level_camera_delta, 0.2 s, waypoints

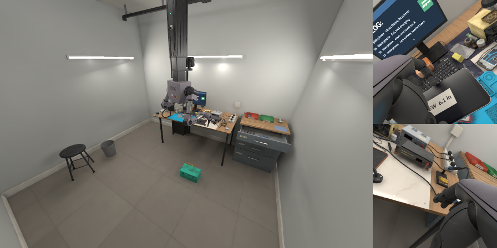R 348 837 1559, -1 99 12, 73 -7 68, 96, tips 15 -12 123, 26 105 124, 5 106 125, -16 106 122, -40 102 103. L -28 732 2089, 0 100 0, -52 0 -85, 39, tips 14 -9 117, 24 -82 115, 5 -45 63, -12 -43 56, -28 -40 51. Base. Camera 1731, 0 47 88, 100 0 0

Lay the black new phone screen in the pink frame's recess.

R501500499500500500500 L501500499500500500485t503487499i499511497m500500500r500501500l500500500 B501526508
